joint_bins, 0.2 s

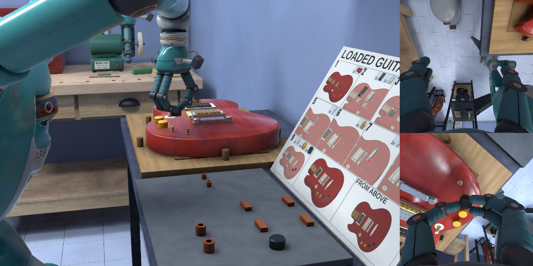R joints 138 54 -91 107 -67 82 38, 447 -50 956, 0 -2 -100, -76 -65 1, 14, tips 0 -19 130, 12 13 131, -12 12 131. L joints 112 121 -62 121 -63 102 -59, 340 418 1026, 0 0 -100, 0 -100 0, 126, tips 0 75 145, 12 -74 147, -12 -74 147. Torso joints 379. Base. Camera 366 -1059 1209, 13 95 -29, 99 -13 0

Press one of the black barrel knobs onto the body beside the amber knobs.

126 122 127 131 124 123 136 0 128 128 128 128 128 128 128 128 128 128 128 128 128 128 128 128 255 128 128 128 128 128 128 128 128 128 128 128 128 128
